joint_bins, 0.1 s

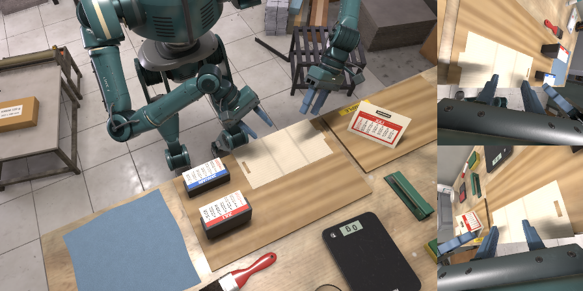R joints 45 9 -57 113 -152 83 -100, 445 96 147, 50 51 -70, 5 -82 -57, 46. L joints 78 79 -84 118 -80 49 -139, 445 252 151, 35 -52 -78, 4 -82 57, 44. Torso joints 376. Base. Camera 895 -174 908, -50 15 -85, 37 93 -5

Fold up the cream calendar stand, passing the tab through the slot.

127 128 127 128 127 127 128 107 129 128 125 128 128 127 128 102 120 128 128 128
